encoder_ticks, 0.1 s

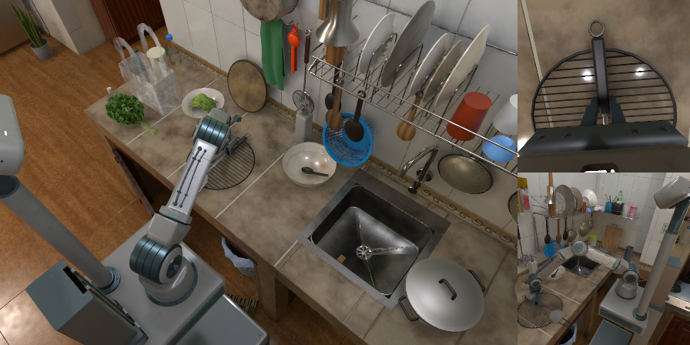R joints -16 66 27 74 -43 43 58, 620 321 780, 13 0 -99, 0 -100 0, 20. Torso joints 542. Camera -30 -522 2038, 41 43 -81, 67 -74 -5
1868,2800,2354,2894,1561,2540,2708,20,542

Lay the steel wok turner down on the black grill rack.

1867,2806,2352,2890,1561,2538,2707,0,542
